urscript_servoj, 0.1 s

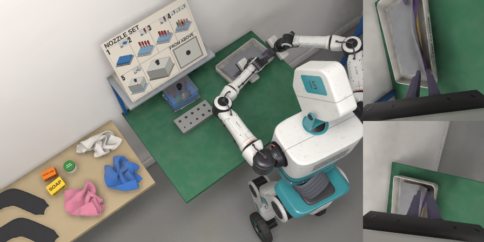R joints 103 30 -119 77 -89 49 -54, 665 -177 37, 44 11 -89, -86 -21 -46, 18. L joints 91 8 -97 74 66 -79 -7, 613 30 38, 44 11 -89, -87 -21 -45, 18. Torso joints 295. Base. Camera -368 666 1763, 45 -13 -88, -43 -90 -9
servoj([1.8062, 0.5189, -2.0747, 1.3375, -1.5509, 0.8473, -0.9502]) # right
rq_move(218) # right
servoj([1.5868, 0.1458, -1.6974, 1.2969, 1.1529, -1.3839, -0.1177]) # left
rq_move(218) # left
set_torso([0.295])
set_base([0.000, 0.000, 0.0000])

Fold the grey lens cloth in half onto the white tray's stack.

servoj([1.8289, 0.5352, -2.0718, 1.3671, -1.5512, 0.8632, -0.9409]) # right
servoj([1.6011, 0.1511, -1.6872, 1.3196, 1.1615, -1.4036, -0.1098]) # left
set_base([0.000, 0.000, 0.0004])
